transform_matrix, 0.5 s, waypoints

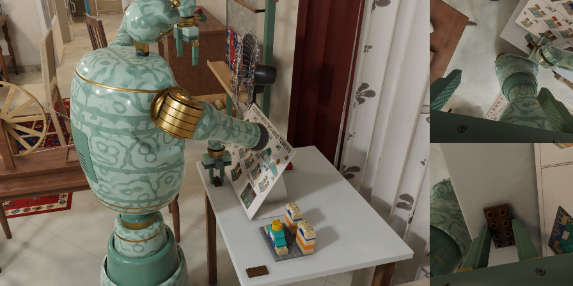R 374 58 14, 0 -1 -100, 96 -27 0, 31. L 352 225 484, 1 2 -100, 1 -100 -2, 110. Base. Camera -320 -1088 932, 45 75 -49, 85 -52 -1
right matrix: 0.269 0.963 -0.003 0.374 0.963 -0.269 -0.008 0.058 -0.008 -0.001 -1.000 0.014; gripper: 0.031
left matrix: 1.000 0.008 0.006 0.352 0.008 -1.000 0.018 0.225 0.006 -0.018 -1.000 0.484; gripper: 0.110
base: 0.000 0.000 0.000

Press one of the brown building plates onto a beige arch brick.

right matrix: 0.270 0.963 0.001 0.356 0.963 -0.270 -0.008 0.011 -0.008 0.003 -1.000 0.039; gripper: 0.021
